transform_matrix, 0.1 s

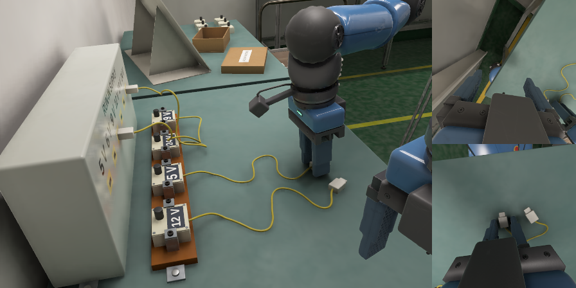R 380 -108 16, -11 3 -99, 26 97 0, 30. L 517 155 102, 0 0 -100, 0 -100 0, 94. Base. Camera 742 222 365, -38 -75 -54, -87 49 -7
right matrix: -0.959 0.259 -0.113 0.380 0.257 0.966 0.035 -0.108 0.118 0.004 -0.993 0.016; gripper: 0.030
left matrix: 1.000 0.000 0.000 0.517 0.000 -1.000 0.000 0.155 0.000 0.000 -1.000 0.102; gripper: 0.094
base: 0.000 0.000 0.000

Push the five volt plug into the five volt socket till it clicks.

right matrix: -0.959 0.259 -0.111 0.380 0.257 0.966 0.035 -0.108 0.117 0.005 -0.993 0.015
left matrix: 1.000 0.000 0.000 0.516 0.000 -1.000 0.000 0.155 0.000 0.000 -1.000 0.102
